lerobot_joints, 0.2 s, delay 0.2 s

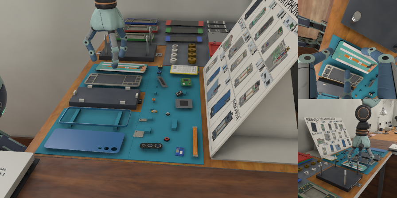R joints -22 14 125 -9 30 32, 334 146 35, 1 0 -100, 100 -5 1, 80, tips 0 -48 146, 41 24 147, -41 24 147. Torso joints 155. Base. Camera 559 -768 399, -11 87 -47, 99 12 0
{"j1.pos": -22.5, "j2.pos": 13.6, "j3.pos": 125.4, "j4.pos": -9.0, "j5.pos": 30.2, "j6.pos": 32.5, "grip.pos": 56, "thumb_x.pos": 0.0, "thumb_y.pos": -47.9, "thumb_z.pos": 146.4, "index_x.pos": 41.4, "index_y.pos": 23.9, "index_z.pos": 146.6, "middle_x.pos": -41.4, "middle_y.pos": 23.8, "middle_z.pos": 146.6, "t1.pos": 154.7, "forward.pos": 0.0, "left.pos": 0.0, "turn_left.pos": 0.0}

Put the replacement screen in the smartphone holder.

{"j1.pos": -22.2, "j2.pos": 14.4, "j3.pos": 125.3, "j4.pos": -8.4, "j5.pos": 29.8, "j6.pos": 31.6, "grip.pos": 56, "thumb_x.pos": 0.0, "thumb_y.pos": -48.0, "thumb_z.pos": 146.8, "index_x.pos": 41.7, "index_y.pos": 24.1, "index_z.pos": 146.6, "middle_x.pos": -41.7, "middle_y.pos": 24.0, "middle_z.pos": 146.6, "t1.pos": 154.7, "forward.pos": 0.1, "left.pos": 0.0, "turn_left.pos": 0.0}
